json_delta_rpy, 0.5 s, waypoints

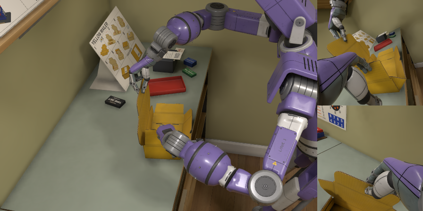R 601 57 1070, -9 26 -96, 99 11 -6, 0, tips 15 40 124, 24 52 125, 6 53 125, -10 44 56. L 461 200 942, 10 -29 -95, -50 81 -30, 75, tips 15 -2 124, 24 -91 126, 6 -93 125, -10 -40 66. Base. Camera 230 1201 1921, 20 -76 -61, -97 -23 -4

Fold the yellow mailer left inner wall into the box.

{"right": {"position": {"x": -1.2, "y": 0.7, "z": -5.9}, "rotation": {"roll": -0.3, "pitch": 0.4, "yaw": 0.1}, "thumb": {"thumb_x": 3.0, "thumb_y": 23.0, "thumb_z": -10.0}, "index": {"index_x": -2.9, "index_y": -11.5, "index_z": -5.1}, "middle": {"middle_x": -1.0, "middle_y": -10.0, "middle_z": -5.0}, "ring": {"ring_x": 0.0, "ring_y": 0.1, "ring_z": 0.0}}, "left": {"position": {"x": -24.5, "y": -33.0, "z": -20.9}, "rotation": {"roll": -6.4, "pitch": 2.5, "yaw": 21.1}, "thumb": {"thumb_x": 0.1, "thumb_y": -0.1, "thumb_z": 0.0}, "index": {"index_x": 0.0, "index_y": -1.1, "index_z": -1.0}, "middle": {"middle_x": 0.0, "middle_y": 1.1, "middle_z": -0.1}, "ring": {"ring_x": 0.0, "ring_y": -0.1, "ring_z": 0.0}}, "base": {"forward": 0.1, "left": 0.2, "turn_left": 0.0}}
